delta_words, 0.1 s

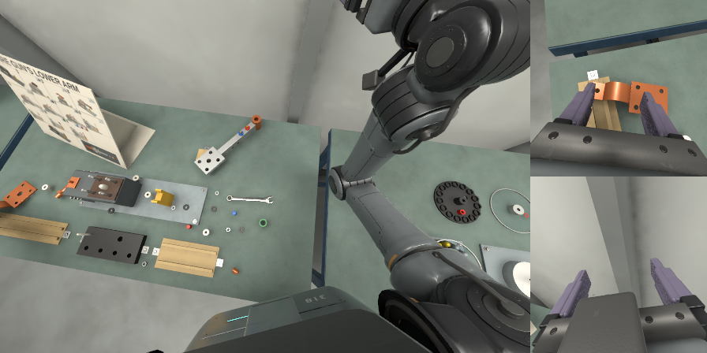R 154 150 369, -21 14 97, 98 0 21, 94. L -924 566 74, -61 74 28, 50 9 86, 68. Base. Camera 654, 0 95 31, 100 0 0

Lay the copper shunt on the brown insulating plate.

R right 0 L left 1 down 3 away 1 B500500500
